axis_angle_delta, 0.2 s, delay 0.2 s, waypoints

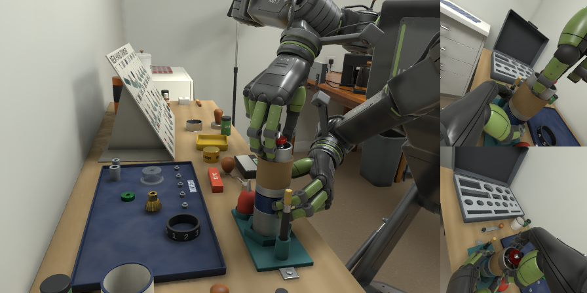R 521 23 167, 1 0 -100, 95 33 1, 41, tips 15 19 125, 24 76 125, 6 75 125, -10 41 57, -22 40 52. L 519 25 73, 90 -22 -38, -24 -97 0, 47, tips 16 -16 124, 24 -78 125, 7 -78 125, -10 -42 56, -22 -42 51. Base. Camera 859 405 350, -49 -80 -35, -86 51 3

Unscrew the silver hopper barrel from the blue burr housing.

right position: -0.1 0.1 0.0; rotation: 0.00 0.00 1.00 40.6; gripper: 2.7; thumb: 0.1 1.9 -0.4; index: -0.1 -0.9 -0.2; middle: 0.0 -1.1 -0.3; ring: 0.0 0.2 -0.1; little: 0.0 0.0 0.0
left position: -0.1 0.0 -0.2; rotation: 0.66 0.13 -0.74 0.8; gripper: 3.3; thumb: -0.1 -3.0 -0.8; index: -0.2 1.8 -0.4; middle: 0.0 1.7 -0.5; ring: 0.0 0.0 0.0; little: 0.1 0.1 0.1
base: 0.0 -0.1 0.0
